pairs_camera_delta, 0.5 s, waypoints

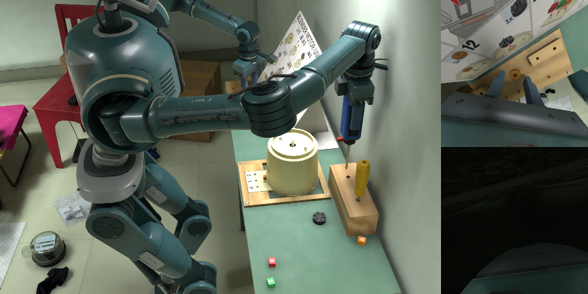R 311 -67 1123, 8 77 63, 6 63 -78, 42. L 102 -205 1652, 7 77 64, -66 51 -55, 40. Base. Camera 1734, -7 -77 -63

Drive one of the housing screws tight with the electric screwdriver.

R: position x=-81 y=-64 z=-9 rotation rx=+0.4 ry=-0.4 rz=-0.2 grip=-10 | L: position x=+0 y=+0 z=+0 | base forward=+0 left=+0 turn_left=+0.0
